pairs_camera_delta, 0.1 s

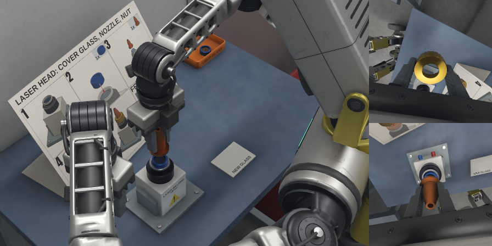R -53 37 1114, 1 68 73, 68 -54 50, 27. L -141 140 976, 0 68 73, -86 -37 35, 55. Base. Camera 1039, 0 -68 -73

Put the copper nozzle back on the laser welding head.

R: position x=+1 y=+3 z=+4 rotation rx=+0.0 ry=-0.1 rz=+0.0 grip=-10 | L: position x=+0 y=+0 z=+0 grip=-12
